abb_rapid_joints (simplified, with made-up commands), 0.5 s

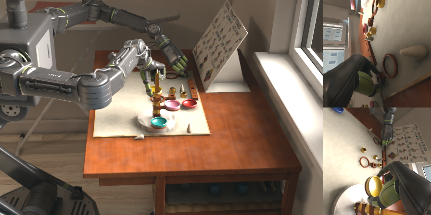R joints 93 22 -89 100 77 -56 3, 482 53 122, 23 -7 -97, 26 97 -1, 35, tips 15 13 124, 15 81 125, 6 45 63, -10 43 56, -22 42 50. L joints 75 70 -89 81 125 -32 -103, 583 404 25, 62 16 -77, -24 97 0, 12, tips 15 -27 125, 15 -65 126, 6 -43 74, -10 -41 66, -21 -39 59. Torso joints 293. Base. Camera 608 -1557 982, -5 86 -50, 100 7 2
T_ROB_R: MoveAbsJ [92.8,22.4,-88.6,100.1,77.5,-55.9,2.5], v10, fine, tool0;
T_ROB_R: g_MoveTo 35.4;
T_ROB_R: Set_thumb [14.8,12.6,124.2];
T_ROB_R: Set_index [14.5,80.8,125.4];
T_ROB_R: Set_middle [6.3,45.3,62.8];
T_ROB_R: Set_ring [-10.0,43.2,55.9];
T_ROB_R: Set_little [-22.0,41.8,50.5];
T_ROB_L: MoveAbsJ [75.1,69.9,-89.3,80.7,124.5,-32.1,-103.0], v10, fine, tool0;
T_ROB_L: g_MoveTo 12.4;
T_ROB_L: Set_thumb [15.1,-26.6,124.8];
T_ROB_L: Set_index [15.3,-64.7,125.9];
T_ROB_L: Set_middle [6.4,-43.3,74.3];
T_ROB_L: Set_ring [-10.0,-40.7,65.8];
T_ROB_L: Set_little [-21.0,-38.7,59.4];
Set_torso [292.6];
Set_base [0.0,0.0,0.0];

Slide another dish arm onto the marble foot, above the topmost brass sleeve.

T_ROB_R: MoveAbsJ [96.2,26.5,-87.3,108.3,77.1,-56.7,5.1], v100, fine, tool0;
T_ROB_R: g_MoveTo 47.3;
T_ROB_R: Set_thumb [14.7,4.8,124.3];
T_ROB_R: Set_index [14.6,89.0,125.5];
T_ROB_R: Set_middle [6.3,44.3,68.8];
T_ROB_R: Set_ring [-10.0,42.0,60.2];
T_ROB_R: Set_little [-22.0,39.7,54.6];
T_ROB_L: MoveAbsJ [87.5,71.3,-94.1,97.9,100.8,-32.4,-70.6], v200, fine, tool0;
T_ROB_L: g_MoveTo 0.0;
T_ROB_L: Set_thumb [16.2,-44.1,120.1];
T_ROB_L: Set_index [17.4,-48.5,120.4];
T_ROB_L: Set_middle [6.5,-43.4,69.0];
T_ROB_L: Set_ring [-10.0,-40.6,60.4];
T_ROB_L: Set_little [-20.1,-40.0,54.1];
Set_base [0.0,0.1,0.0];
